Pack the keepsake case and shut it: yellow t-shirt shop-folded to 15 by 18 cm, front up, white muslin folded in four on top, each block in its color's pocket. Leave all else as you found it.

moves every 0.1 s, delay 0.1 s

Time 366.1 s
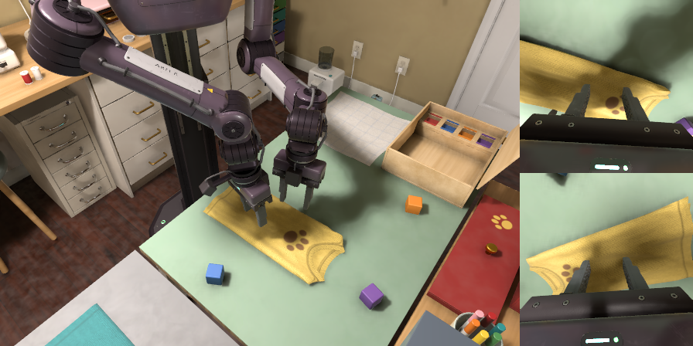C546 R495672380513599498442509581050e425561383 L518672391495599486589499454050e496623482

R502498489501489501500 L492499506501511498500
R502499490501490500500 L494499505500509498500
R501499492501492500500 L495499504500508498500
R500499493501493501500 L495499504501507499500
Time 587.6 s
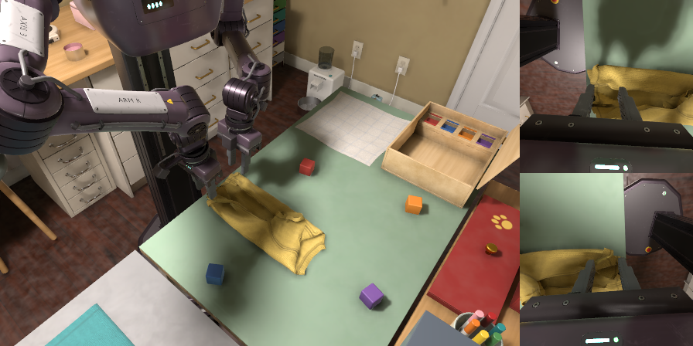C546 R465672400507599507427500568036e421566343 L484672421493599493574500432037e475617511

R501508502501499499500 L499508502499500501500
R502511502 L499512502
R503513503501500499500 L499514502498500501500
R503515504 L498515502498500501500
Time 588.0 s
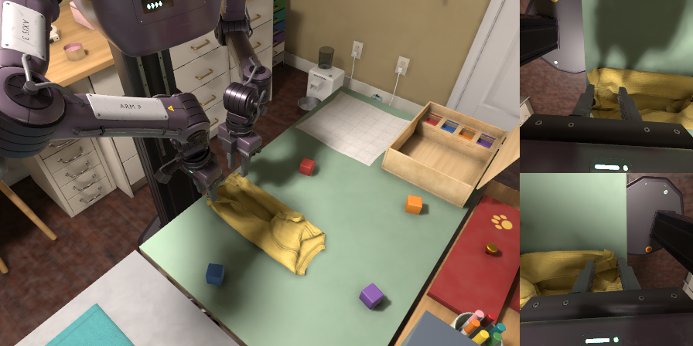C546 R466676401508599509426500568036e421568344 L483676421492599492574500432037e478617512

R503516503501500498500 L497516503498500501500
R502515503 L498516502498500501500
R502513503501500499500 L498514502
R502510503501500499500 L498510502499500501500
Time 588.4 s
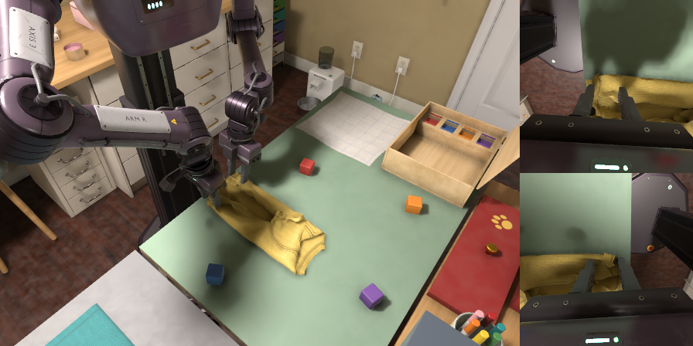C546 R467683402510599510426500568036e421572345 L483683422491599489574500432037e486617514

R501506502501500499500 L499506501499500501497
R501503500 L500503500500500501496
R502501499500500500490e503498500 L502501499500500500490
R503500498500500500490e504497500 L502501498
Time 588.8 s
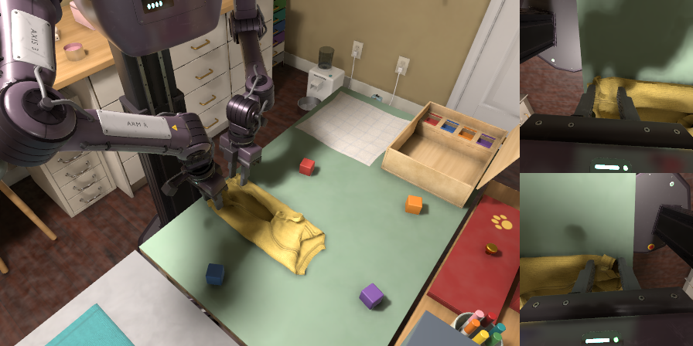C546 R468685402511599511426500568036e421574346 L483685422489599488574500433028e488617514

R503500497500501500490 L503501498500500500494
R503501497 L503501498
R502501498500500500490 L502501499500500500493
R502500498 L502501499
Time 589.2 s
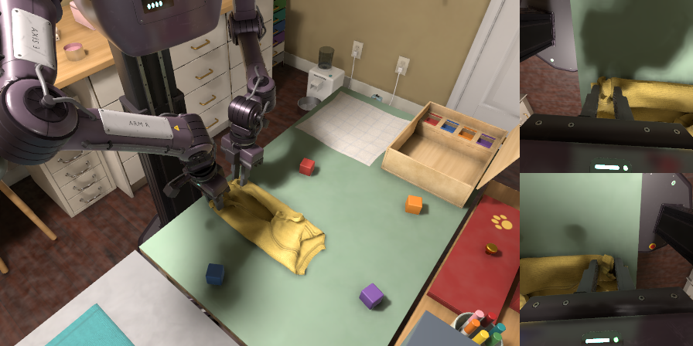C546 R469685401511599511427500568019e422573346 L484685421489599488574500432016e488617513

R501500499 L502501499
R501500499 L502501499
hold
hold
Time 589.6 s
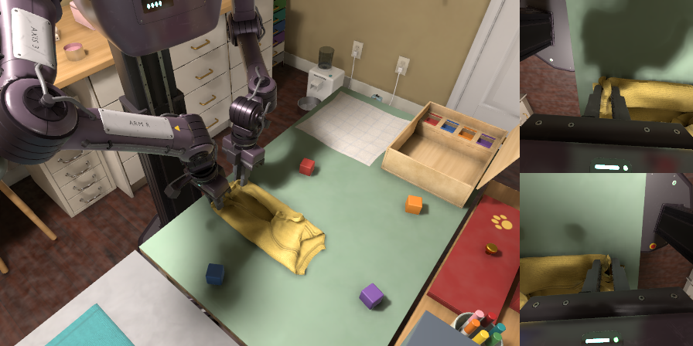C546 R470685401511599512427500568016e422573346 L485685420489599488574500432015e487618512

R500501500500500500492 L500501501500500500494
L501501501
R500500499 L501501500500500500494
hold
hold
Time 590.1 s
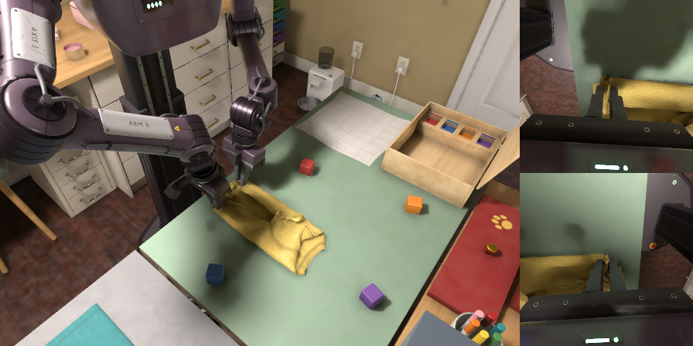C546 R470685401511599512427500568009e422573346 L485685420489599488574500432009e487618512

R500501500499500501495 L500501501501500500495
R499501500499500501495 L500501501501500500495
R499501500500500500500
hold
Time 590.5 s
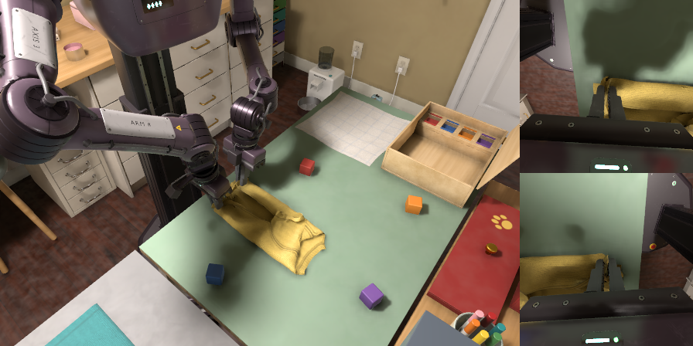C546 R470685401511599512427500568007e423573346 L485685420489599489574500432006e486618511

hold
hold
Le509501500
Le516502497
Le524502495
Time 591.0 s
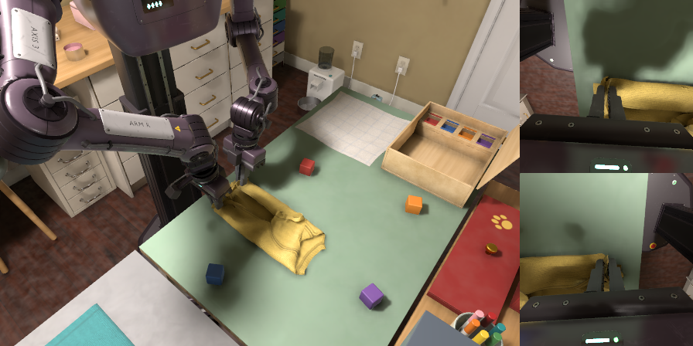C546 R470685401511599512427500568007e422573346 L485685420489599489574500432006e486618511

Le534503491
Le547503488
Le560502484
L499501501e559502484
Le590498475
L504503505501500500500e575493476
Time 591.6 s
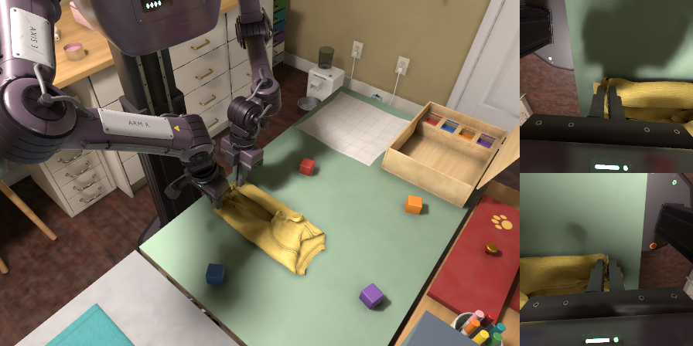C546 R470685401511599512427500568007e422573346 L484685419490599487574498432006e494619510

Le563490477
Le543489481
Le532489483
Le531487482
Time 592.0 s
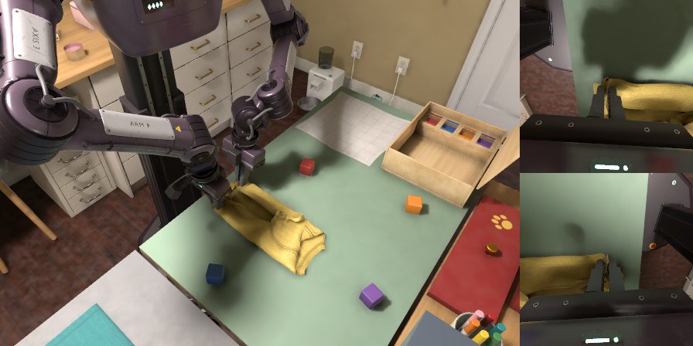C546 R470685400511599512427500568007e422573346 L485685420490599488574499433006e519615501

Le530486481
Le529485480
Le527484479
Le524483478
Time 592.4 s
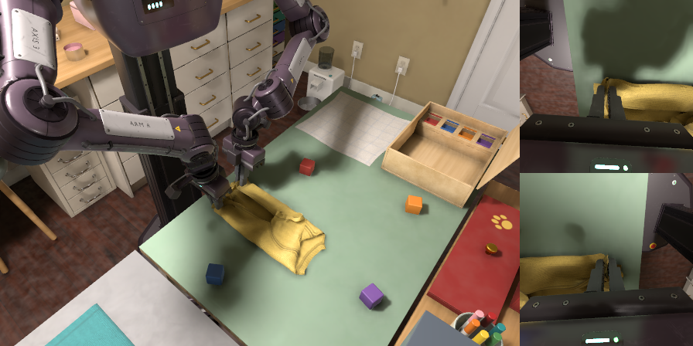C546 R470685400511599512427500568007e422573346 L485685420490599488574499433006e532609494

Le522482477
Le521481476
Le519480475
Le517480475
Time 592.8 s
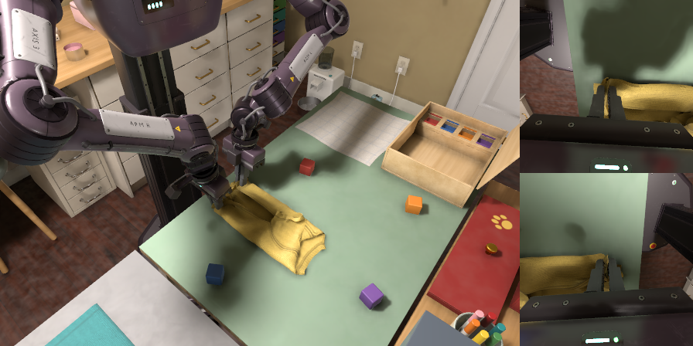C546 R470685400511599512427500568007e422573346 L485685420490599488574499433006e542601484

L499501502501501500500e515479474
Le513478472
Le511477471
Le509477471
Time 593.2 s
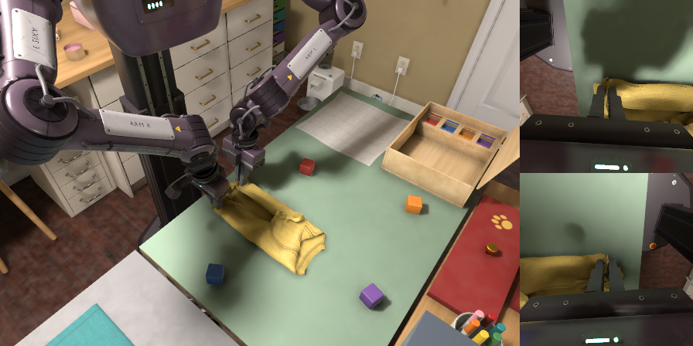C546 R470685400511599512427500568007e422573346 L485685420490599488573500432006e549592473

R499498500 L500499502e506481478
R500494499 L500495501e504489489
R501489499500500501500 L501490500501500500500
R501485498 L502485499
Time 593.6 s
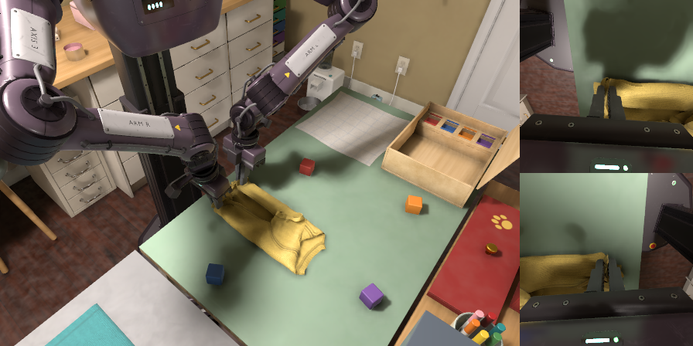C546 R470684400511599512427500568007e422572345 L485684420489599489573500432006e551584465

R501483497500500501500 L503482498501500501500
R503481497500500501500 L503481497
R503481496 L504480496501500500500
R503482496500500501500e502486497 L505481496501500500500
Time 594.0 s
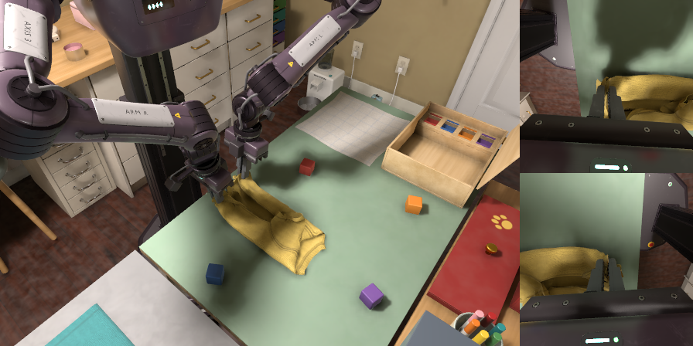C546 R472676399509599512427499568007e421568344 L487676419488599490573502432006e553581465

R505482495501500502500 L505482495501500501500
R506482493 L507483494501500501500
R508482491 L510483492502500500500
R510481490500500501500 L512482489502500500500
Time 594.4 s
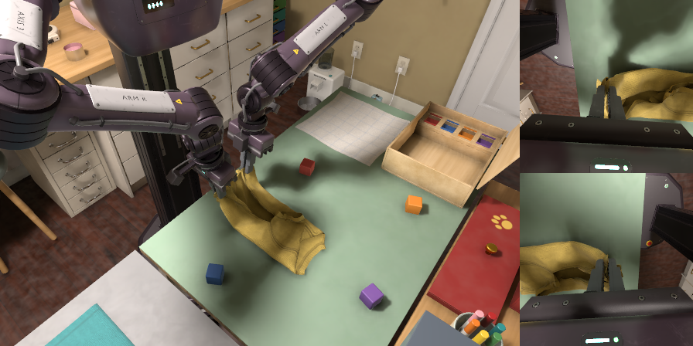C546 R474668395508599513427497568007e422563343 L490668416487599491574503432006e555577464

R511482488501500502500 L513482487501500501500e505482494
R513484487 L515483487501500501500e505480494
R514487486500499501500 L516486486e503485495
R514490486500499501500 L515490486501500501500
